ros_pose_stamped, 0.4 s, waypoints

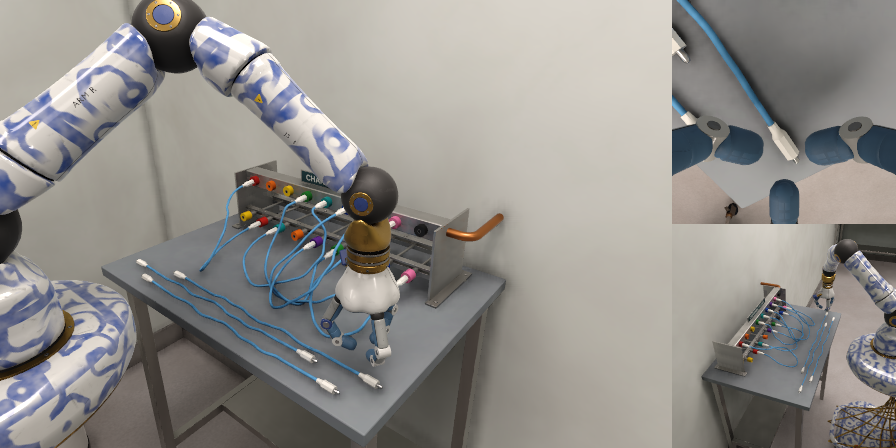R 418 -330 50, 0 0 -100, 45 -89 0, 28, tips 0 -22 133, 19 11 132, -19 11 132. Base. Camera -45 -648 511, 71 58 -41, 63 -78 0
pose: {position: {x: 0.4176, y: -0.3296, z: 0.0504}, orientation: {x: 0.972, y: 0.233, z: 0.001, w: 0.002}}
gripper: {position: 0.0281}
thumb: {thumb_x: 0.0000, thumb_y: -0.0218, thumb_z: 0.1328}
index: {index_x: 0.0192, index_y: 0.0110, index_z: 0.1322}
middle: {middle_x: -0.0191, middle_y: 0.0113, middle_z: 0.1324}
base: {forward: 0.0000, left: 0.0000, turn_left: 0.000}

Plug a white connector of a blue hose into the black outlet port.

pose: {position: {x: 0.4052, y: -0.3376, z: 0.0412}, orientation: {x: 0.974, y: 0.226, z: 0.002, w: -0.002}}
gripper: {position: 0.0282}
thumb: {thumb_x: 0.0000, thumb_y: -0.0210, thumb_z: 0.1321}
index: {index_x: 0.0199, index_y: 0.0113, index_z: 0.1324}
middle: {middle_x: -0.0197, middle_y: 0.0108, middle_z: 0.1323}
base: {forward: 0.0002, left: 0.0000, turn_left: 0.000}
